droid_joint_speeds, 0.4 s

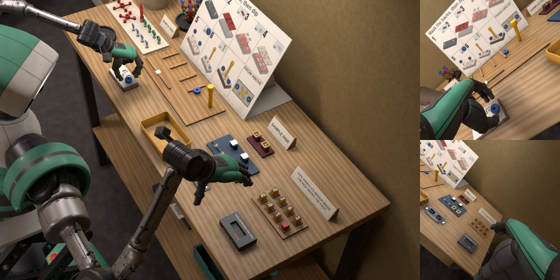R joints -48 77 107 112 95 -99 10, 365 -471 262, 0 0 -100, 100 0 0, 96, tips 15 -12 123, 21 106 124, 4 106 125, -13 107 122, -28 104 102. L joints 137 63 -124 124 71 -57 58, 511 189 55, -2 1 -100, -99 16 2, 35, tips 15 -22 124, 23 -71 125, 6 -72 125, -10 -40 66, -21 -39 59. Torso joints 179. Base. Camera -129 -1064 1292, 41 52 -75, 79 -61 1

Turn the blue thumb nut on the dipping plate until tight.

[0.00, 0.01, 0.01, 0.00, 0.00, -0.01, 0.00, 0.00, 0.000, 0.000, 0.000, 0.000, 0.000, 0.000, 0.000, 0.000, 0.000, 0.000, 0.000, 0.000, 0.000, 0.000, 0.000, -0.17, -0.68, 0.20, -0.23, 0.09, -1.19, 2.03, 0.64, 0.000, 0.000, 0.000, 0.000, 0.000, 0.000, 0.000, 0.000, 0.000, 0.000, 0.000, 0.000, 0.000, 0.000, 0.000, -0.003, 0.000, 0.000, 0.000]
